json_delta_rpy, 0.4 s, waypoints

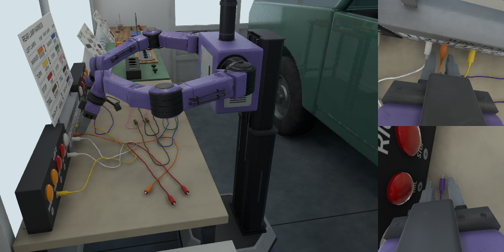R 624 -305 45, 27 -49 -83, -93 -36 -9, 30. L 632 92 63, 50 1 -86, 2 -100 0, 23. Base. Camera 423 1214 626, -16 -87 -46, -98 18 0

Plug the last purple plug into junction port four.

{"right": {"position": {"x": 3.6, "y": 0.3, "z": -23.8}, "rotation": {"roll": 0.0, "pitch": -0.1, "yaw": -0.1}}, "left": {"position": {"x": -65.9, "y": 72.0, "z": 23.7}, "rotation": {"roll": 0.1, "pitch": -0.1, "yaw": 12.7}, "grip": 0.32}, "base": {"forward": 0.2, "left": 0.0, "turn_left": 0.0}}
